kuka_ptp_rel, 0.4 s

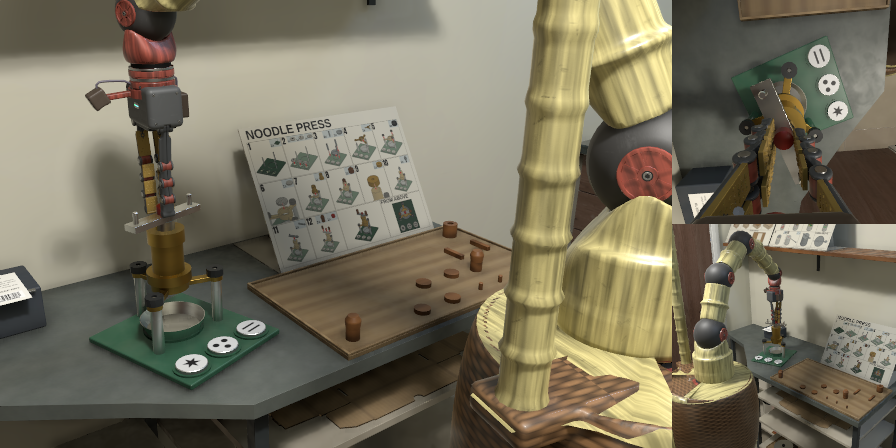R joints -36 27 23 73 0 57 115, 576 396 1033, 0 0 -100, -98 -18 0, 20. Torso joints 264. Base. Camera -429 566 1372, 85 -39 -35, -41 -91 1

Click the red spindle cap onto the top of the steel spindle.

PTP_REL {A1 -0.06, A2 -0.15, A3 0.03, A4 0.14, A5 -0.18, A6 -0.01, A7 0.10}
GRIP(46.1)
